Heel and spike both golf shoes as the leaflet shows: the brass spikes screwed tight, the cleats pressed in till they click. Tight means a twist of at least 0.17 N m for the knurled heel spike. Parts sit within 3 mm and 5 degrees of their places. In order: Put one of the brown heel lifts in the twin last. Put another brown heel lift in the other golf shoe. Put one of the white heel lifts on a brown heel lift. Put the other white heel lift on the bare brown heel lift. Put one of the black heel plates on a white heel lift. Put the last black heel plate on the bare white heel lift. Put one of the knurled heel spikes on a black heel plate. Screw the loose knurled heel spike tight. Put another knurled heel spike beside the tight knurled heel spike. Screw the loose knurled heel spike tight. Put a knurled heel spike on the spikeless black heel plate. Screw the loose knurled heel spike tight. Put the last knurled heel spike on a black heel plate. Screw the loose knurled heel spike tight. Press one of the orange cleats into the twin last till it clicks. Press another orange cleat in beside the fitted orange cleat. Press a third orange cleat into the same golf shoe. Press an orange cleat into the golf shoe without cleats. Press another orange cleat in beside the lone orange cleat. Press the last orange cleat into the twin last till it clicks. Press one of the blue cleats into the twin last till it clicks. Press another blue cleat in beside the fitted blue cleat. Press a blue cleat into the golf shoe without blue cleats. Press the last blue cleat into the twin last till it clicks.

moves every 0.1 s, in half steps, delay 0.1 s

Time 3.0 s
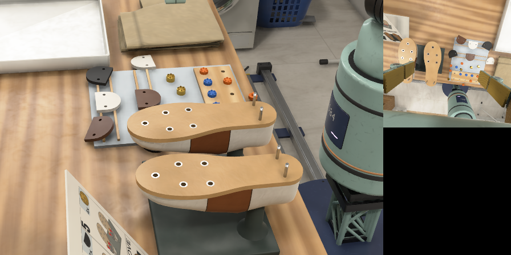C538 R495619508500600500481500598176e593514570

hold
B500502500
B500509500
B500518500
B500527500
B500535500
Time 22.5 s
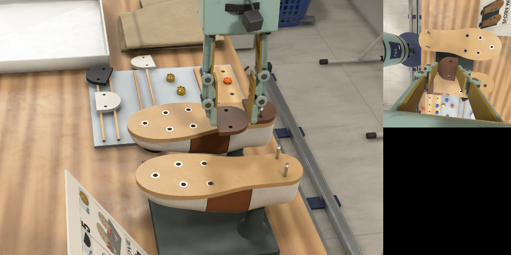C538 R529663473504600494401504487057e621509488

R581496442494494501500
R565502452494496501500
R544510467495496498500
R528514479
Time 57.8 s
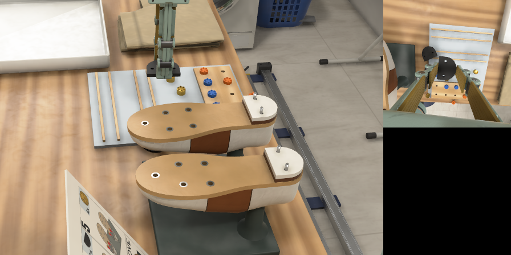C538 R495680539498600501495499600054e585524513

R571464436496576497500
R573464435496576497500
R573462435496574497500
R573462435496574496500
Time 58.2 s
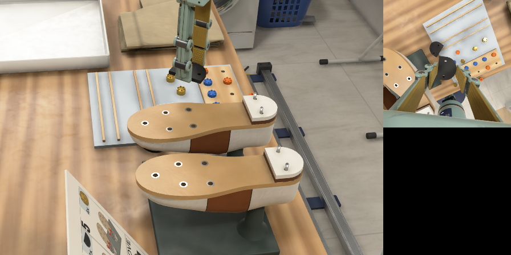C538 R510672526498600501548500588054e600516505

R575460431496572496500
R579462429496570496500
R583466425496566496500
R585472424496562496500
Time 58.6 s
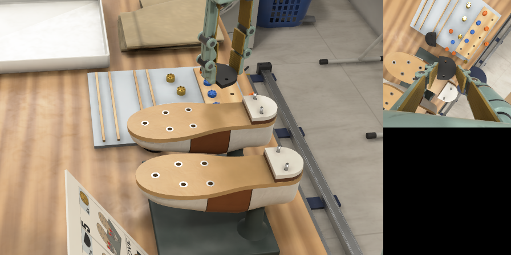C538 R526664511498600501585501553054e619510498

R575486431496550496500
R562498445496536496500
R541512462496522496500
R526518476496512496500
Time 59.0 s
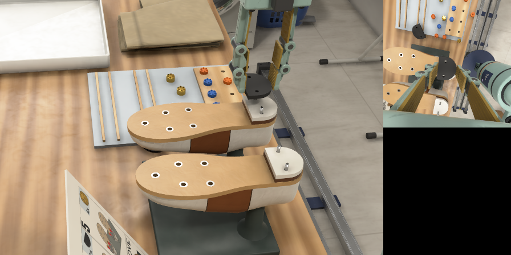C538 R541662498499600501598501522054e635507493

R511516490
hold
hold
hold
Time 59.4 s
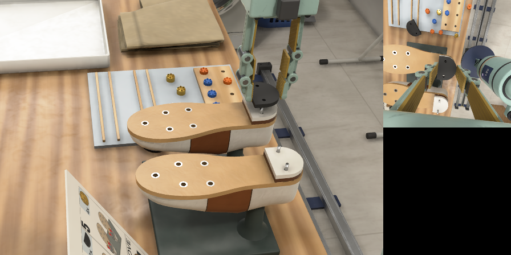C538 R543664496500600500598500519054e635507493

hold
R499502498
R499506498
R499510498
R500512500
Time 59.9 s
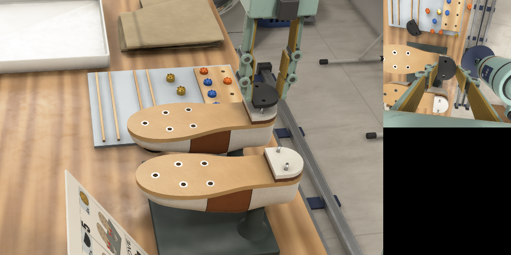C538 R543665496500600500598500519054e635507493

R500510500
R498510501
R500514500
R498518501
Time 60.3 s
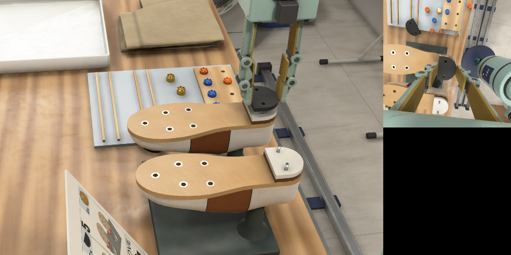C538 R543666496500600499598500519054e634507493

R500500500
hold
hold
hold
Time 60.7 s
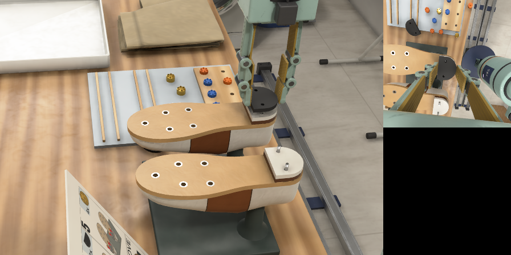C538 R543666496500600500598500519054e634507493

hold
hold
R498504501
R498508501
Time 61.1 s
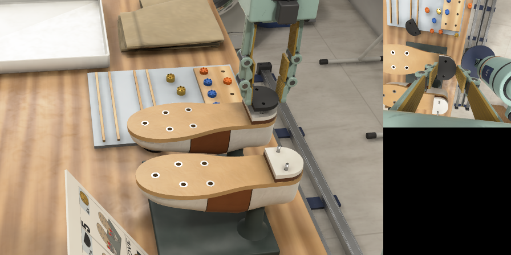C538 R543666496500600500598500519054e634507493

R498512501
R498518501
R498500501
hold
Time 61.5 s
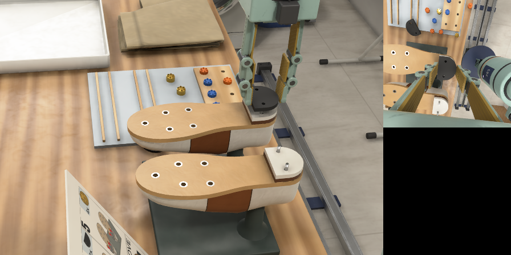C538 R543666496500600500598500519054e634507493

hold
hold
hold
hold
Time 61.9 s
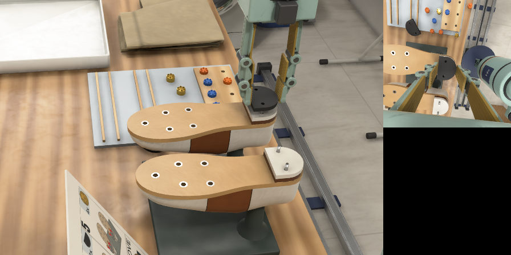C538 R543666496500600500598500519054e634507493

R500500500
R500502500
R500504500
R500506500
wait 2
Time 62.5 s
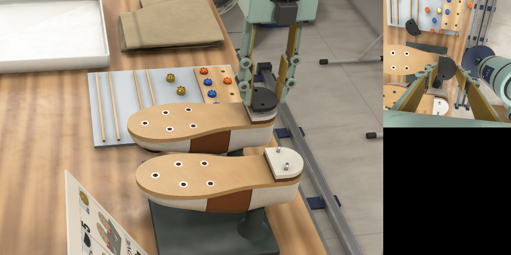C538 R543667496500600500598500519054e633507493

R502502499
R500504500
R500506500
R500506500
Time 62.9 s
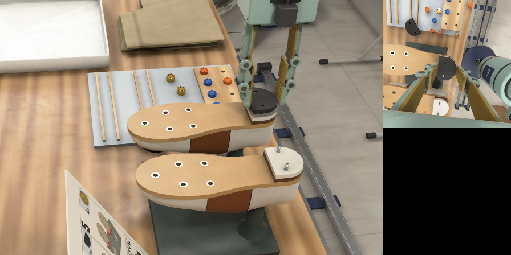C538 R543668496500600500598500519054e633507493

R500506500
R500504500
R500506500
R500506500
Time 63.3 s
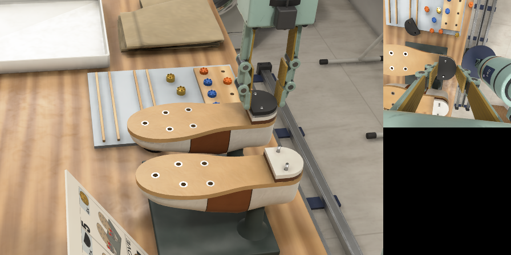C538 R543669496500600500598500519054e632507493

R500506500
R502504499
R502504499
R502506499
